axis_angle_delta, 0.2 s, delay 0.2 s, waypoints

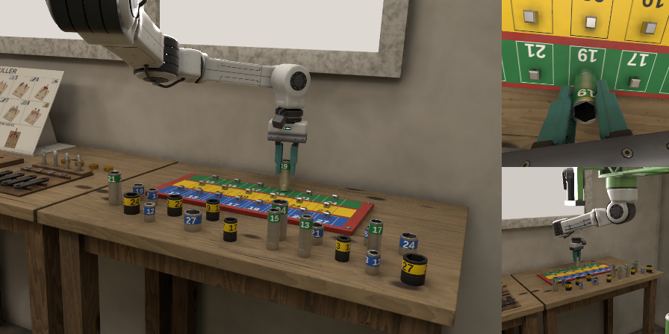R 897 -99 60, 0 0 -100, -27 96 0, 26. Base. Camera -248 -522 356, 88 40 -24, 42 -91 4

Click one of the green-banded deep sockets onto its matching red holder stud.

position: -0.1 0.1 -1.4; rotation: -0.32 -0.26 -0.91 0.7; gripper: 0.0
base: 0.0 0.0 0.0
